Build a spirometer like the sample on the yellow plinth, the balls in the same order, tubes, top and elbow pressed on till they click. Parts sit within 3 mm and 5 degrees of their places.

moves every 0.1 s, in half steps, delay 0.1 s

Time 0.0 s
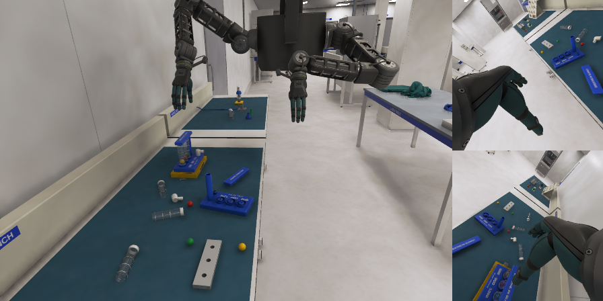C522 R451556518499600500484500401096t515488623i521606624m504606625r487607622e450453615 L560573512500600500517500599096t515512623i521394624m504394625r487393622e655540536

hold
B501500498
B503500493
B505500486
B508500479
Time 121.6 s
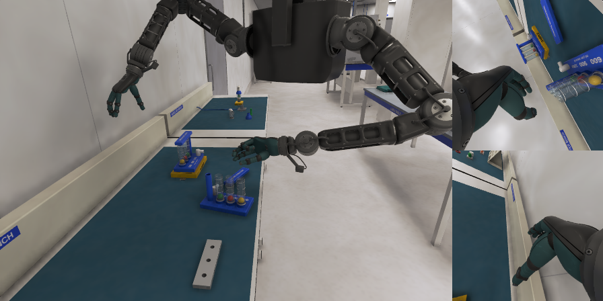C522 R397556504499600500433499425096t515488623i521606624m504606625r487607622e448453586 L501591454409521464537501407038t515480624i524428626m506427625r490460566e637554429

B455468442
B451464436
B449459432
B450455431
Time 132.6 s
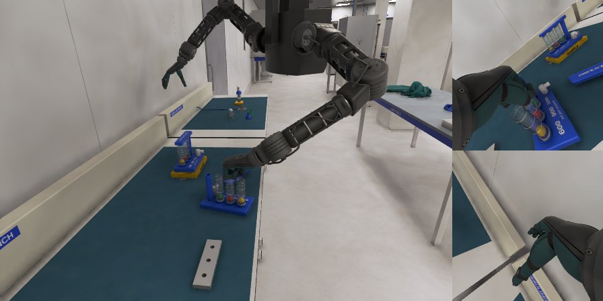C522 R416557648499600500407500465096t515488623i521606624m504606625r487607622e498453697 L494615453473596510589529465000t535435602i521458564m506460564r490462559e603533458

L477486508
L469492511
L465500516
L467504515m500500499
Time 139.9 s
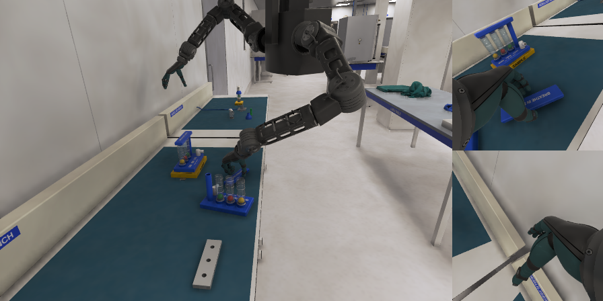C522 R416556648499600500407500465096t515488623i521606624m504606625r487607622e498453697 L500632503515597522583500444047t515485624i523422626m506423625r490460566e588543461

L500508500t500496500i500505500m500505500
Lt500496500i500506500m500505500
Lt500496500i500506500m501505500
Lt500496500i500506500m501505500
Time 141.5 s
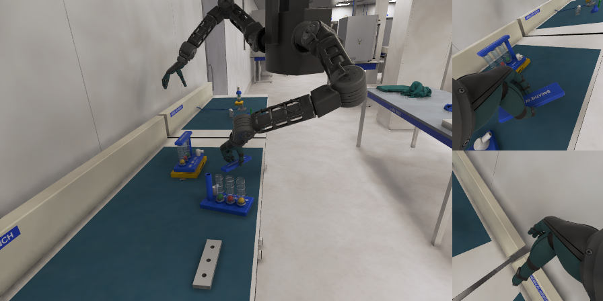C522 R416556648499600500407500465096t515488623i521606624m504606625r487607622e498453697 L499614499519597517568500426031t515478624i524432625m506432625r490459558e587537458

L479442425500566500500
L478456416500566500500r500499499
L477470412499568498500e406494515
L478478409499568498500e402488520
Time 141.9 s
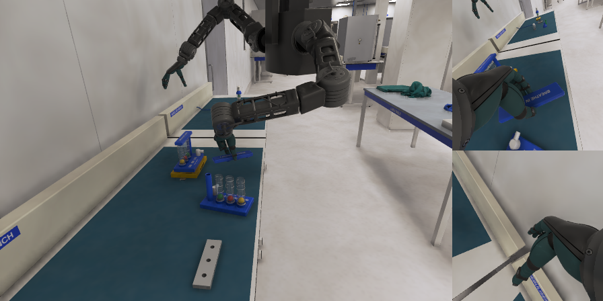C522 R416556648499600500407500465096t515488623i521606624m504606625r487607622e498453697 L495602483524597506527500404031t515478624i524432625m506432625r490458556e573537459

L477482412500564500500e405484523
L479486418500558500500
L482488430499546498500
L487490444497534499500
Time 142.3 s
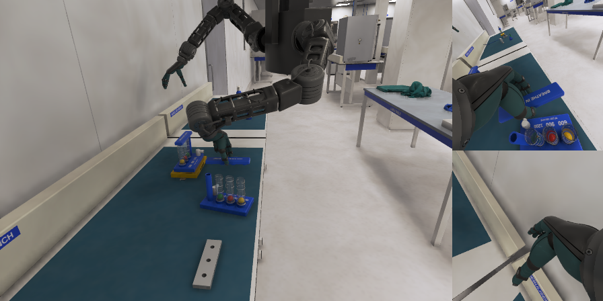C522 R416556648499600500406500465096t515488623i521606624m504606625r487607622e498453697 L491598464525597496482500402031t515478624i524432625m506432625r490457556e554534463

L489496452497522499500
L491500458497514499500
L493510476
L496518491
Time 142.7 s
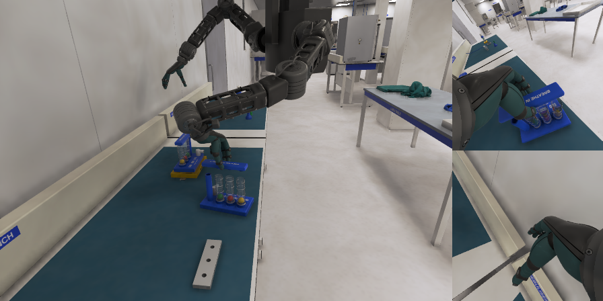C522 R416556648499600500407500465096t515488623i521606624m504606625r487607622e498453697 L488596454524597491464500407031t515478624i524432625m506432625r490457556e544531467

L501516497500502500500
hold
L500500500
hold
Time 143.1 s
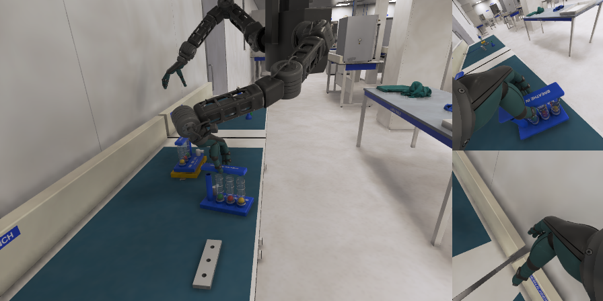C522 R416556648499600500407500465096t515488623i521606624m504606625r487607622e498453697 L488599452524597490463500407031t515478624i524432625m506432625r490457556e542531469

L500502500
L499508498
L499516498
L498518501
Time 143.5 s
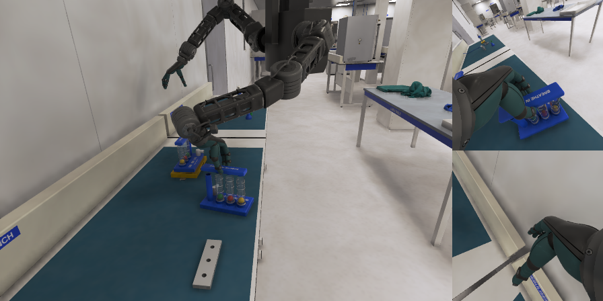C522 R416556648499600500407500465096t515488623i521606624m504606625r487607622e498453697 L488600452524597490463500407031t515478624i524432625m506432625r490457556e541531469

L498516501
L500514500
L500512500
hold
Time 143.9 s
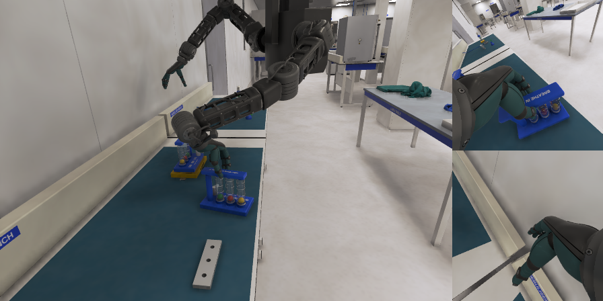C522 R416556648499600500407500465096t515488623i521606624m504606625r487607622e498453697 L488603452524597490463500407031t515478624i524432625m506432625r490457556e540532471

L500502500
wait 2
L500500500500498500500t501485496i499508498m500507497
Lt500495499i500503499m500503499
Lt500501500i500499500m500499500
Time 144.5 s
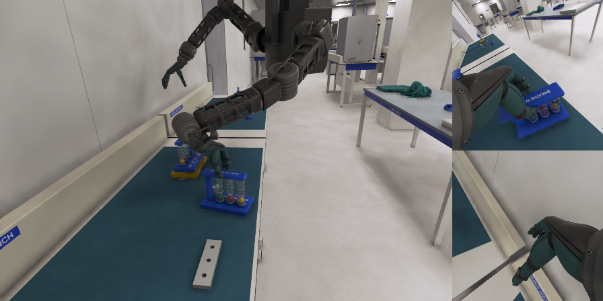C522 R416556648499600500407500465096t515488623i521606624m504606625r487607622e498453697 L488604452524597490463500407031t515478624i524432625m506432625r490457556e539532471

Lt500503500i500497500m500497500
Lt500504500i500495500m500495500
Lt500506500i500492500m500491500r500502504
Lt500503500m500493500r500501505
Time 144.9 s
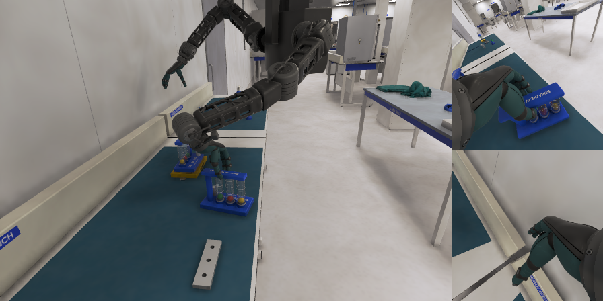C522 R416556648499600500407500465096t515488623i521606624m504606625r487607622e498453697 L488604452524597490463500407039t515482624i524428625m506428625r490458556e540532471

Lt500501500m500497500r500501505
L500498500r500501506
L500486500r500501505
L500474500
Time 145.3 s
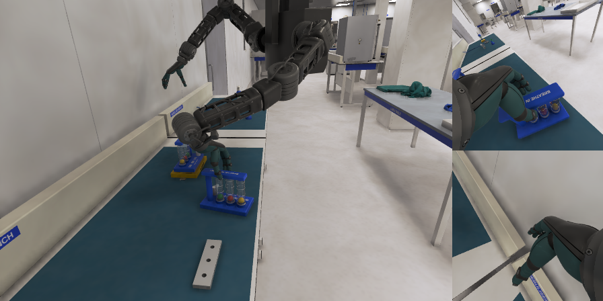C522 R416556648499600500407500465096t515488623i521606624m504606625r487607622e498453697 L488603452524597490463500407047t515484624i524423625m506423625r490460563e540532471

L499468498
L500470500r500500501
L500482500
L502494499
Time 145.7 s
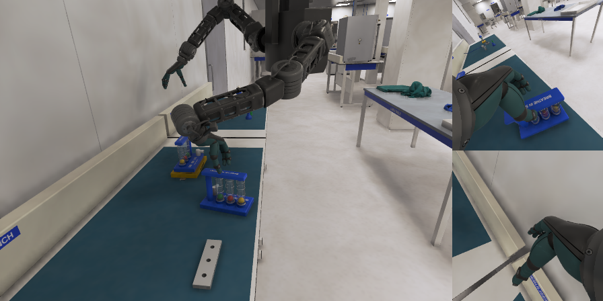C522 R416556648499600500407500465096t515488623i521606624m504606625r487607622e498453697 L488597452524597490463499407046t515484624i524423625m506423625r490460566e542531468

hold
hold
L502492496501496502500
L504486492502488503500
L508484487503472508500
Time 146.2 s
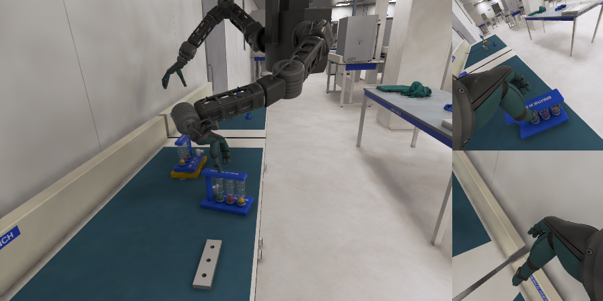C522 R416556648499600500407500465096t515488623i521606624m504606625r487607622e498453697 L488596452523597491466500406046t515484624i524423625m506423625r490460566e543531468

L507488486503456512500
L510488483503444515500e577498460
L512486482502438518500
L512486482499438517500
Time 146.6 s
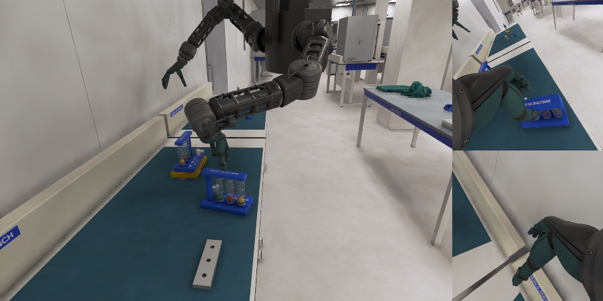C522 R416556648499600500407500464096t515488623i521606624m504606625r487607622e498453697 L490593449516599499498499400046t515484624i524423625m506423625r490460566e554531462

L510488483498440518500
L508494487497446517500
L509500489496456512500
L506510494498472508500
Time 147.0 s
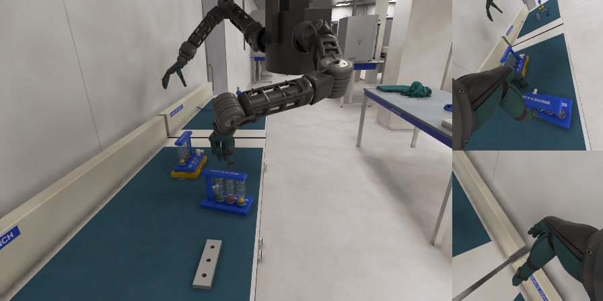C522 R416556648499600500407500464096t515488623i521606624m504606625r487607622e498453697 L491592446504600501539499408046t515484624i524423625m506423625r490460566e574529455

L501518497501486504500
hold
L500506500
hold
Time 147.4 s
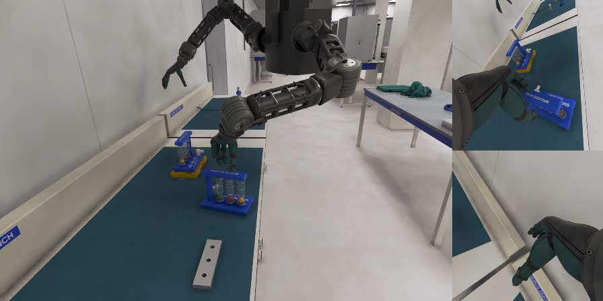C522 R416556648499600500407500465096t515488623i521606624m504606625r487607622e498453697 L492594445501600501547500412046t515484624i524423625m506423625r490460566e580529455

hold
L500512500498500501500
L500522500
L500526500497500499500
L500524500
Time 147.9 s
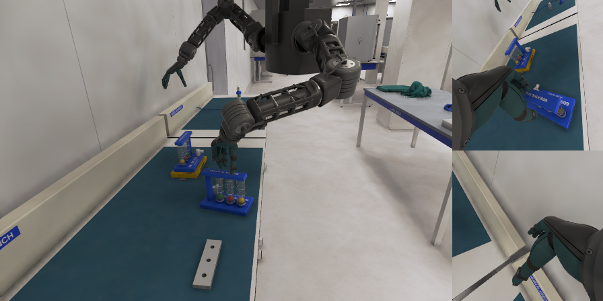C522 R416556648499600500407500465096t515488623i521606624m504606625r487607622e498453697 L492597445501600500547500412046t515484624i524423625m506423625r490460566e580530455

L500520500
L500518500
L503516501499500498500
L507520503498500497500
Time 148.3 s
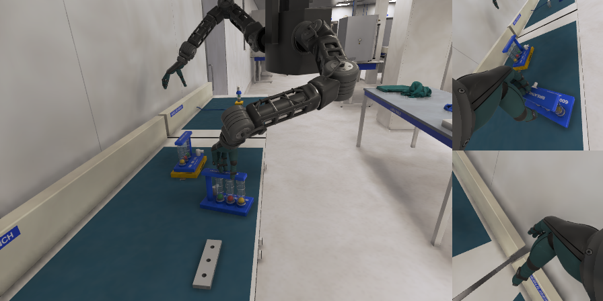C522 R416556648499600500407500465096t515488623i521606624m504606625r487607622e498453697 L492601445501600499547499412046t515484624i524423625m506423625r490460566e579532456

L508530504495500496500
L512538507493500493500m500499501
L514546507492500491500
L519554507492500491500i499499502
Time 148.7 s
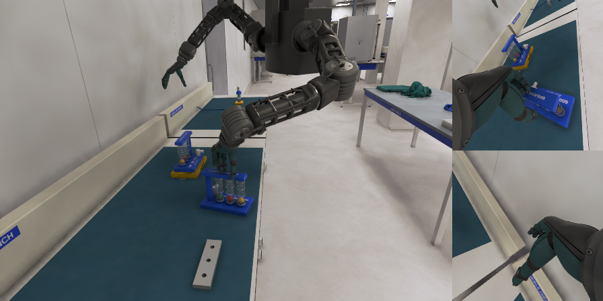C522 R415556648499600500407499465096t515488623i521606624m504606625r487607622e498453697 L491601446502600498547498412045t515484624i524424624m506424624r490460566e579532456

Lm500497502
L519552504
L516542502494500494500i500497503m501496503
L510528501495500496500m501496503
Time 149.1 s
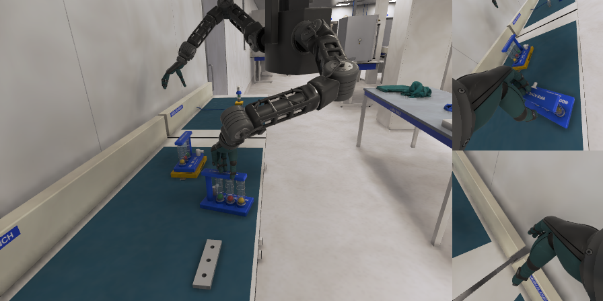C522 R415557648499600500407499465096t515488623i521606624m504606625r487607622e498453697 L491601446502600499547498412045t515484624i524424624m506424624r490460566e579532456

L507516500496500498500m501496502
L503504501497500499500
L501492502497500499500i499498500e504488495
L501480502e504482492
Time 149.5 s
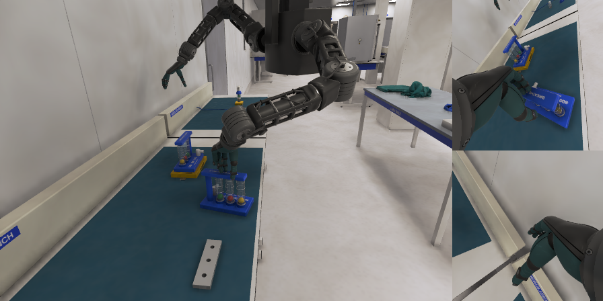C522 R416557648499600500407500464096t515488623i521606624m504606625r487607622e498453697 L492601445501600501548500412047t515484624i524422627m507421626r490460566e579532456

L499458498i500500499m500501500
L499442498i500501499m499502499
L500436500
L501440502
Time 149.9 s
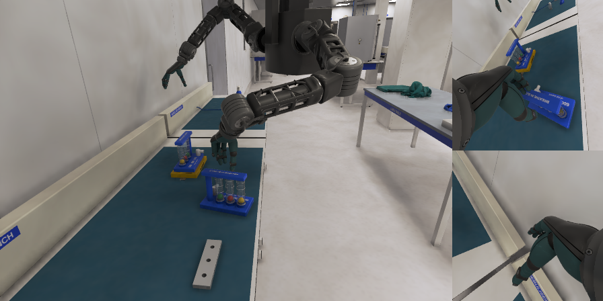C522 R416556648499600500407500464096t515488623i521606624m504606625r487607622e498453697 L492591445501600499548499412047t515484624i523422626m506422626r490460566e580528454

L500448500
L500458500
L500468500
L500476500
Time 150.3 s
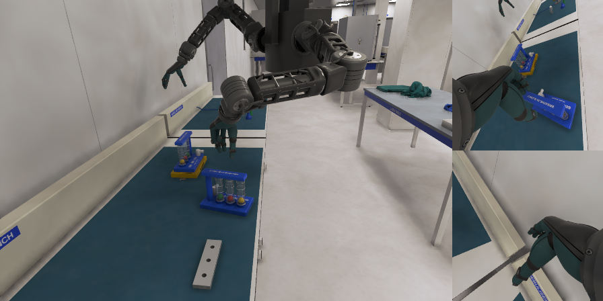C522 R416556648499600500407500465096t515488623i521606624m504606625r487607622e498453697 L492581445501600499548498412047t515484624i523422626m506422626r490460566e582525453

L500486500
hold
hold
hold
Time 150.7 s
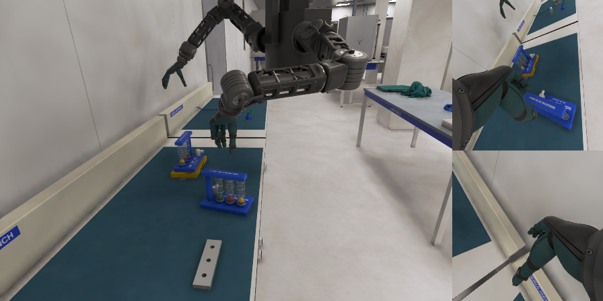C522 R416556648499600500407500465096t515488623i521606624m504606625r487607622e498453697 L492578445501600499548499412047t515484624i523422626m506422626r490460566e582524453

hold
hold
hold
hold
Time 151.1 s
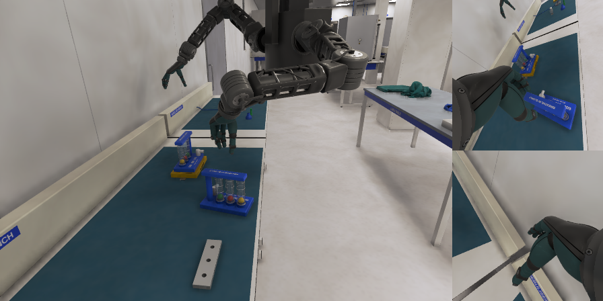C522 R416556648499600500407500465096t515488623i521606624m504606625r487607622e498453697 L492578445501600499548499412047t515484624i523422626m506422626r490460566e582524453

hold
hold
hold
hold
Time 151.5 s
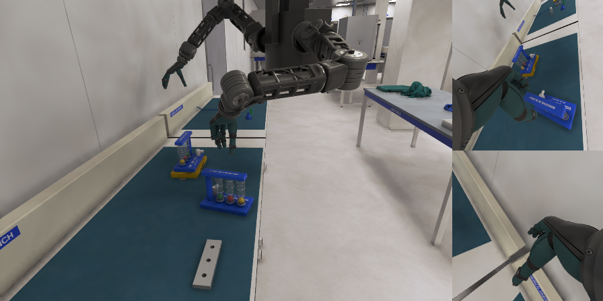C522 R416556648499600500407500465096t515488623i521606624m504606625r487607622e498453697 L492578445501600499548499412047t515484624i523422626m506422626r490460566e582524453

done
